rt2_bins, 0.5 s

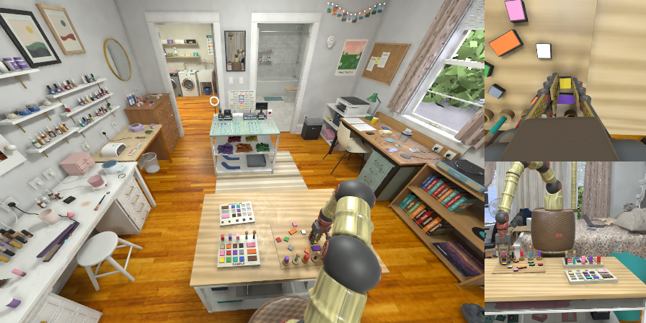R 449 -427 33, -1 0 -100, -11 -99 0, 27. Base. Camera 62 163 1092, 76 -20 -61, -25 -97 0

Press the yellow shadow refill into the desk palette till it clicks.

0 159 155 154 128 128 128 220 128 128 128
